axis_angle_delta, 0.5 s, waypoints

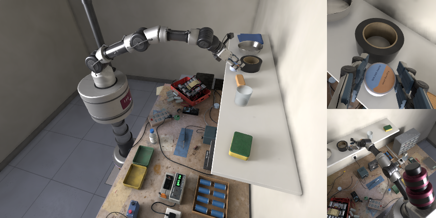R 851 120 646, 66 36 -66, 47 -88 0, 55. Camera 780 -834 1179, -27 67 -69, 95 31 -8

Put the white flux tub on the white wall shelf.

position: 0.1 0.2 -1.7; rotation: 0.20 -0.98 0.00 0.7; gripper: 4.9
